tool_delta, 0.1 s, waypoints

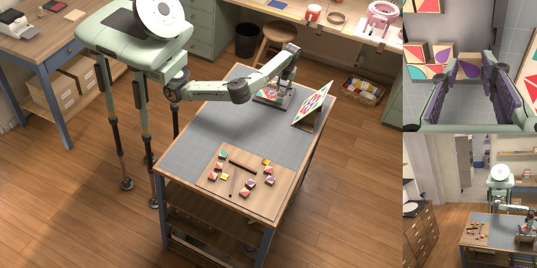R 463 1373 1532, -1 100 0, 91 1 -41, 35. Base. Camera 1455, 2 75 66, 100 -2 0

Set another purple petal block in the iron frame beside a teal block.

R506503501499500501496 B500500500
